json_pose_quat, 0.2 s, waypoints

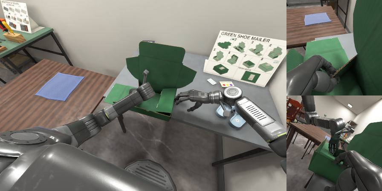R 469 -59 86, -11 43 -90, 1 90 43, 72, tips 15 7 124, 21 86 126, 5 102 126, -13 87 122, -27 89 109. L 501 216 36, 53 -13 -84, 11 -97 22, 0, tips 20 -44 123, 20 -57 125, 5 -56 125, -12 -46 119, -28 -53 109. Base. Head 20 51. Camera 69 25 626, 58 22 -79, 35 -94 -1
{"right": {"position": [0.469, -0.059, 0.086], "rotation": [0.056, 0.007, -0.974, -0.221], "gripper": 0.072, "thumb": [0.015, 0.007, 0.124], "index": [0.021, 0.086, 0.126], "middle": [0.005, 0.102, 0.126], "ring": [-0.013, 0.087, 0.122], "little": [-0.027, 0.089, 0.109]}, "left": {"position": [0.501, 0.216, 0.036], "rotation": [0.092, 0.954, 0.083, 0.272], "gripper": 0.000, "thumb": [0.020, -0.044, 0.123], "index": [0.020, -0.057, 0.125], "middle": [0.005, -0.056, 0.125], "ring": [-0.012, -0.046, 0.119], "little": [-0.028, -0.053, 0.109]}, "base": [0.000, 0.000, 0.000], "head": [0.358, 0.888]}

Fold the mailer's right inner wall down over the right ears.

{"right": {"position": [0.470, -0.070, 0.073], "rotation": [0.062, 0.003, -0.977, -0.204], "gripper": 0.059, "thumb": [0.016, 0.007, 0.124], "middle": [0.002, 0.081, 0.126], "ring": [-0.013, 0.088, 0.122], "little": [-0.027, 0.088, 0.109]}, "left": {"position": [0.500, 0.213, 0.025], "rotation": [0.104, 0.955, 0.079, 0.265], "thumb": [0.021, -0.080, 0.100], "index": [0.020, -0.034, 0.114], "middle": [0.005, -0.043, 0.119]}, "head": [0.360, 0.886]}
